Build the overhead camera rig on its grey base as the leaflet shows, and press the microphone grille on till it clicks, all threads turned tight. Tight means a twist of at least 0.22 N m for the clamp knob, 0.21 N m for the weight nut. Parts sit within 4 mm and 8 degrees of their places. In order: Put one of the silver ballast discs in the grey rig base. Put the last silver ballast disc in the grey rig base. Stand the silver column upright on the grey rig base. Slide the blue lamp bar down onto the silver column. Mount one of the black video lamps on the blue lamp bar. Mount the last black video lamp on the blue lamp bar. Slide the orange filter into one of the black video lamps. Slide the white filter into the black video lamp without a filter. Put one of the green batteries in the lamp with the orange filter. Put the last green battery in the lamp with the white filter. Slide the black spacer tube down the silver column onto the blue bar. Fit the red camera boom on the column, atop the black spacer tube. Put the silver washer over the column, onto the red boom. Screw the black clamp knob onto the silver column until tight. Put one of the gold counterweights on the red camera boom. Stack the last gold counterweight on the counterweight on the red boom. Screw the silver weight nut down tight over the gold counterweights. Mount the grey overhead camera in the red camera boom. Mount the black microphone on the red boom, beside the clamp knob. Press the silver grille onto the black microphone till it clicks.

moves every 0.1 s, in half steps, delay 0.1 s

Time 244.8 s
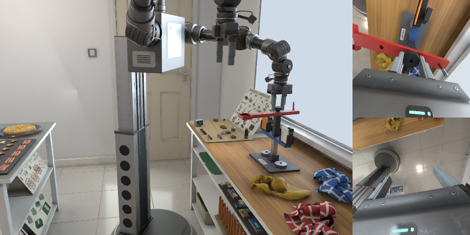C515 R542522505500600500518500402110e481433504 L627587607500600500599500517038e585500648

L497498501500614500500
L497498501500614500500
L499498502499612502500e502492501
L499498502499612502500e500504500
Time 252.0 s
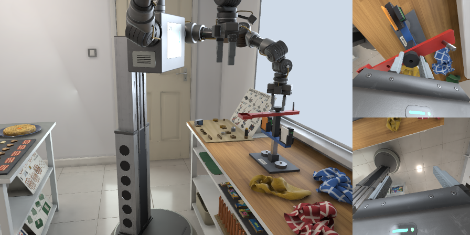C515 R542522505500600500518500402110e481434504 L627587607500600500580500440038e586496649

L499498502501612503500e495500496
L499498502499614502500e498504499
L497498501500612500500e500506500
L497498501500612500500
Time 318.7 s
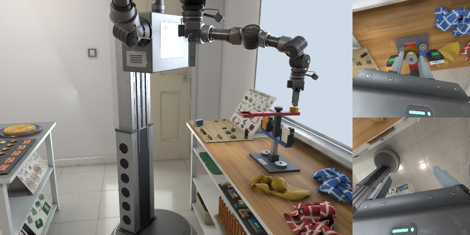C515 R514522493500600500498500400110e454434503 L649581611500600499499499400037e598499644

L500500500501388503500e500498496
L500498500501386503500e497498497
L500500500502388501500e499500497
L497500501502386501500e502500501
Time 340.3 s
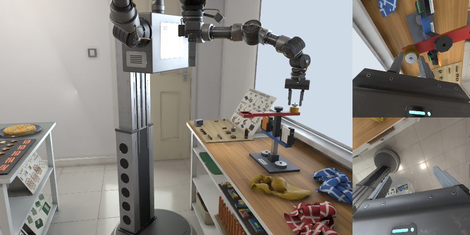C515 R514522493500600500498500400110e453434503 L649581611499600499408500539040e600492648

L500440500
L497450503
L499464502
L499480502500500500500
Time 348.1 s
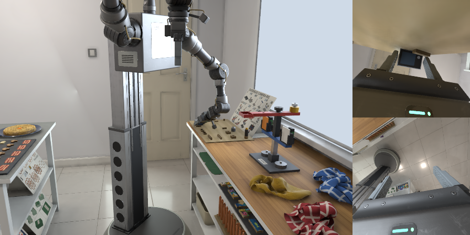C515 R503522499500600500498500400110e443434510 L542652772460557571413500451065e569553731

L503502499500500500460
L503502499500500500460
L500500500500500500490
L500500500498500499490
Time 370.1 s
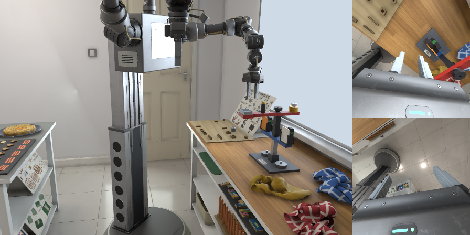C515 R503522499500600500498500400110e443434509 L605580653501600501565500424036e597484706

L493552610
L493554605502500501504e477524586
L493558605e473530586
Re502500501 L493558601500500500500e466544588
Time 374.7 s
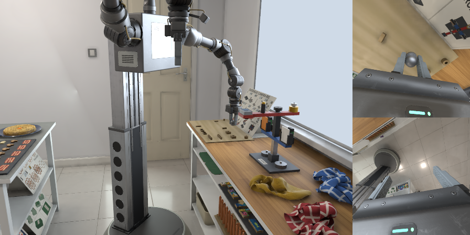C515 R503521499500600500498500400110e443434510 L596637726501600500557499418029e576515753

L477422415501518503500
L480424412500520500500
L483426411500522500500
L485426407500522500500
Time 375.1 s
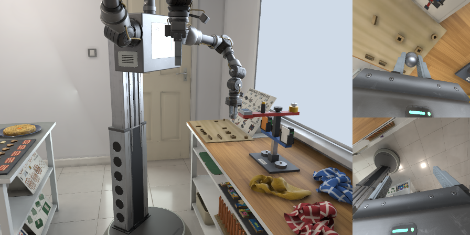C515 R503521499500600500498500400110e443434510 L592622708501600500546499411029e579509751

L485428405501522503500e539476447
L488430404501520503500e544474436
L491432401502520501500e547470429
L494434400500520500500
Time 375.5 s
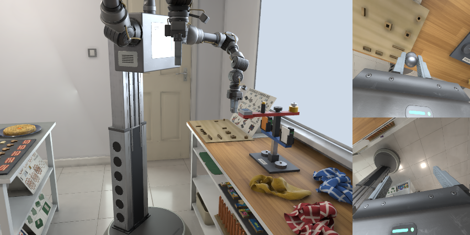C515 R503522499500600500498500400110e443434510 L589607689500600500532500405029e587504740

L496434399500518500500
L498436400499516502500
L502438397500514500500
L504442398500510500500
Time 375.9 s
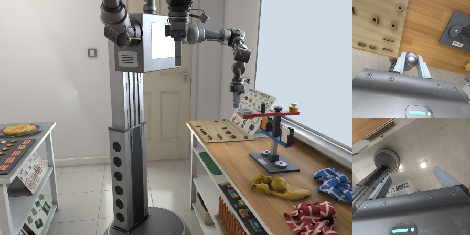C515 R503521499500600500498500400110e443434510 L589594669500600500521500402029e594498723

L506444396
L511446394e516452394
L514448393e510440387
L518452393500502500500
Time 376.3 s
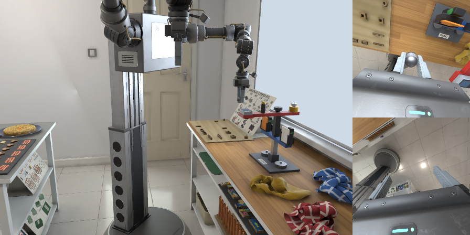C515 R503521499500600500498500400110e443434510 L591583647500600500519500402029e598489702

L521454392
L525458393e490464398
L530460391e483454395
L534468397e479464400
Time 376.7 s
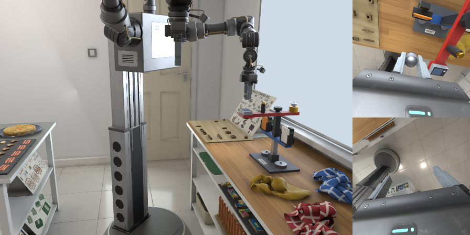C515 R503522499500600500498500400110e443434509 L595576628500600500518500402029e597484686

L537472401
L530482422
L526488444
L518496468
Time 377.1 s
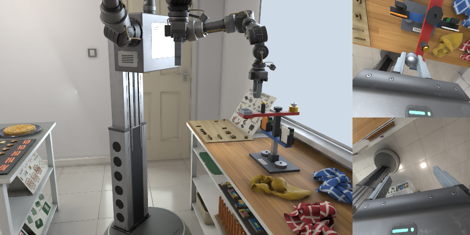C515 R503522499500600500498500400110e443434510 L602571609500600500518500402029e592479665

L511498483
L505500493
hold
L500500500
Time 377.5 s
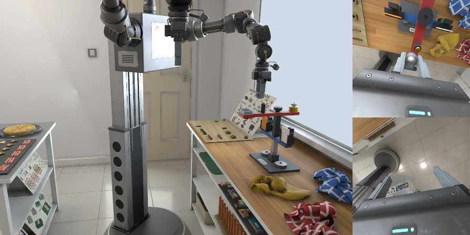C515 R503522499500600500498500400110e443434509 L604570606500600500518500402029e591479662

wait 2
L512500492500498500500
L523504486
L526508485
L519512486
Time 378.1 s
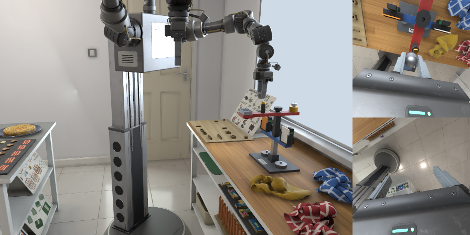C515 R503521499500600500498500400110e443434509 L606571605500600500519500402029e590480660

L512512492
L503510497
L499508502
L499508502
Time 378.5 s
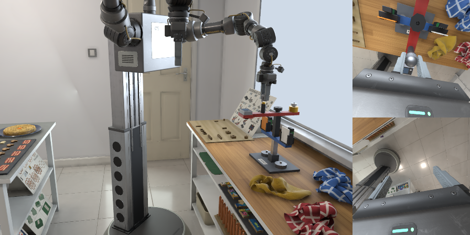C515 R503522499500600500498500400110e443434509 L609573603500600500519500402029e590482658

L499514502
L500518500
hold
L501504498
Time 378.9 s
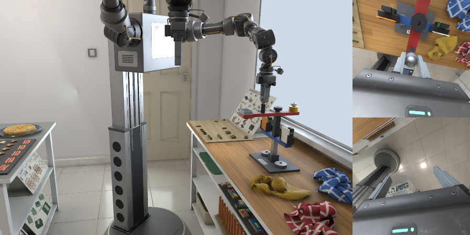C515 R503522499500600500498500400110e443434509 L608576603500600500519500402029e590484657

L500500500
hold
hold
hold
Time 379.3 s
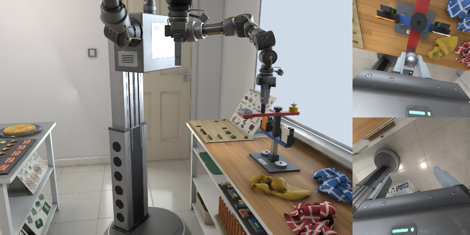C515 R503522499500600500498500400110e443434509 L608576603500600500519500402029e590484657

L500504500
L500508500
hold
hold
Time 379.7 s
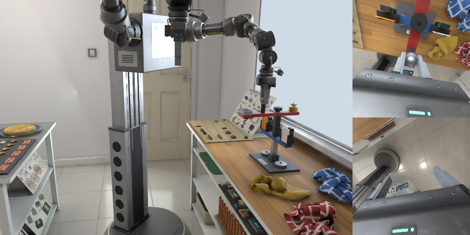C515 R503521499500600500498500400110e443434509 L608577603500600500519500402029e590484657

hold
hold
L502510501
L502514501
L501520503
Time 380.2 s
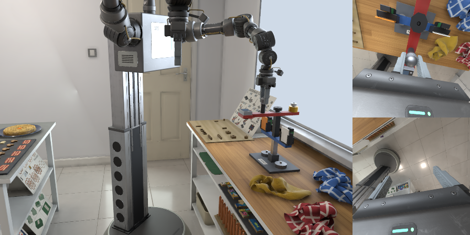C515 R502521499500600500498500400110e443434509 L608577603500600500519500402029e590485657

L503522503502500501500
L503522503
hold
L506520502
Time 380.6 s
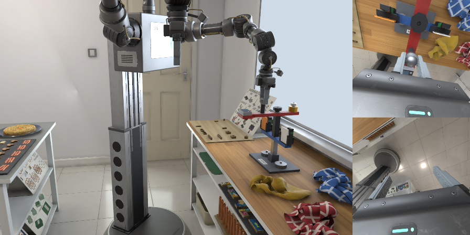C515 R502521499500600500498500400110e443434509 L608577603500600500519500402029e590485657

hold
hold
hold
L503506503
L503494503
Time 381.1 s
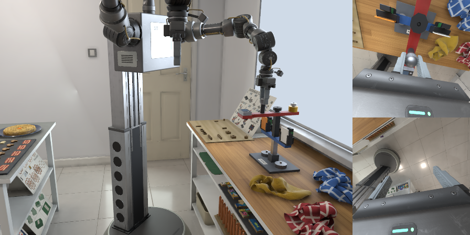C515 R502521499500600500498500400110e443434509 L608577603500600500519500402029e590485656

L504486502
L502482501
L497486501
hold
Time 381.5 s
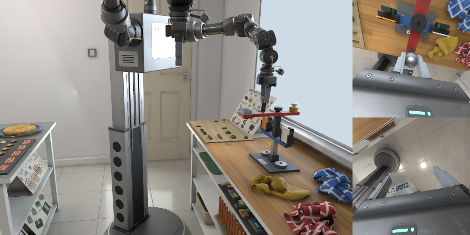C515 R503522499500600500498500400110e443434510 L609575603500600500519500402029e590483657

hold
hold
hold
L500500500
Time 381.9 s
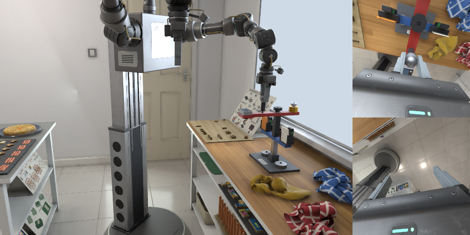C515 R503522499500600500498500400110e443434509 L609575603500600500519500402029e590483657

hold
hold
hold
hold
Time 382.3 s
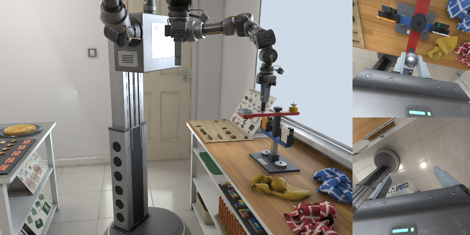C515 R503521499500600500498500400110e443434510 L608575603500600500519500402029e590483657

hold
hold
L500508500
L500516500
L499516502
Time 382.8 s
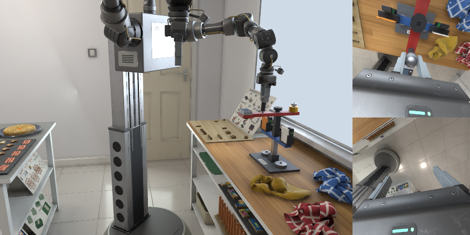C515 R503521499500600500498500400110e443434509 L609576603500600501519501402029e590484657

hold
hold
hold
L498500499500500500510
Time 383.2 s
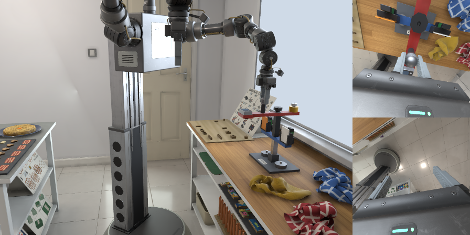C515 R503522499500600500498500400110e443434509 L609577603500600500519500402029e590485657

hold
hold
L500500500
hold
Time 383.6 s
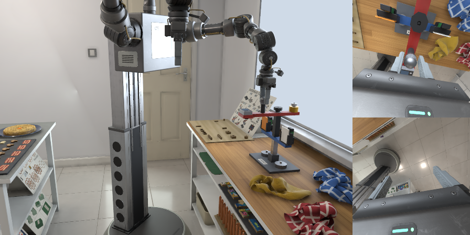C515 R503522499500600500498500400110e443434509 L608577603500600500519500402039e590485657

hold
hold
hold
L500478500
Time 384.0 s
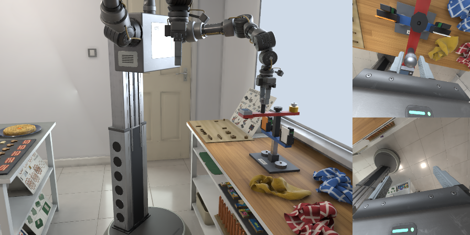C515 R503522499500600500498500400110e443434509 L608577603500600500519500402039e590485657

L500458500
L496448500
L487458501500500500508
L466460494
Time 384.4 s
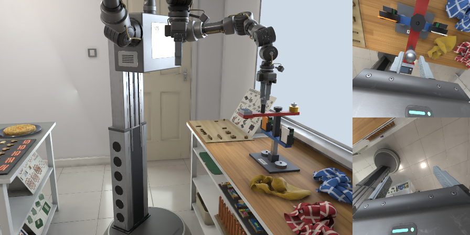C515 R503522499500600500498500400110e443434509 L608571603500600500519500402039e590481658

L444460490500500500536e493462501
L422458485e486448496
L407458483500500500530e484452491
L403460483e484462487
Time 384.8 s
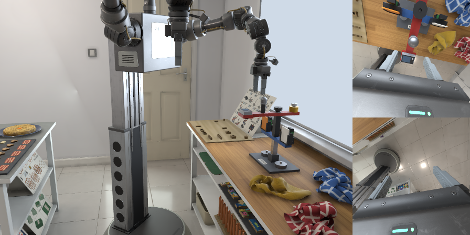C515 R503522499500600500498500400110e443434510 L598563601501600500519500402074e588473658

L409464484e481462483
L432472487e479462483
L452480491501500503500e482472486
L472488495e490486492
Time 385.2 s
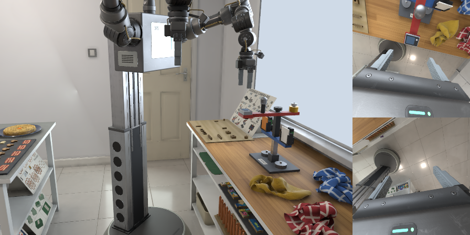C515 R503521499500600500498500400110e443434509 L581556598501600500519500402090e585465656

L484494498e495494496
hold
hold
hold
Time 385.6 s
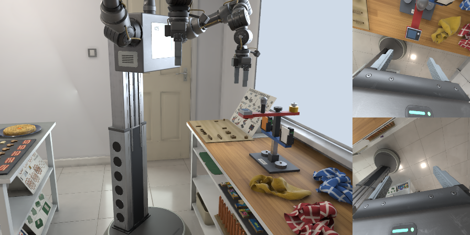C515 R503522499500600500498500400110e443434510 L577554597500600500519500402090e583463654

hold
L498500499
hold
hold
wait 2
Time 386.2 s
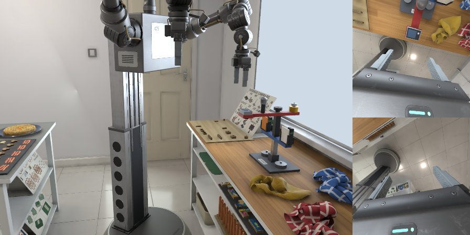C515 R503522499500600500498500400110e443434510 L576554597500600500519500402090e583463654

hold
hold
hold
hold
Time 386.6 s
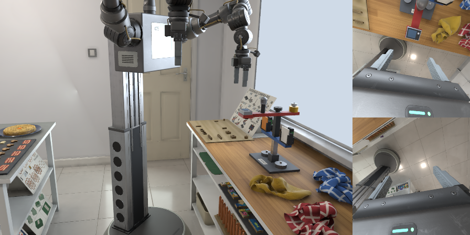C515 R503522499500600500498500400110e443434510 L576554597500600500519500402090e583463654

hold
hold
hold
hold
